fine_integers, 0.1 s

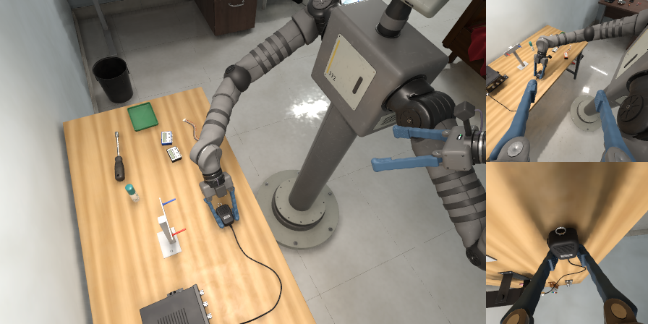R 568 166 27, -4 60 -80, -100 -7 0, 41. L 217 292 434, 40 -64 -65, -89 -44 -11, 124. Camera 719 489 986, -26 -45 -85, -91 42 6
56780,16640,2718,-19240,17929,6441,4078,21677,29238,43427,21554,-14076,10729,12400

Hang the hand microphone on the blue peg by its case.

56785,16648,3124,-19385,17904,6390,3083,21672,29237,43421,21556,-14075,10724,12400
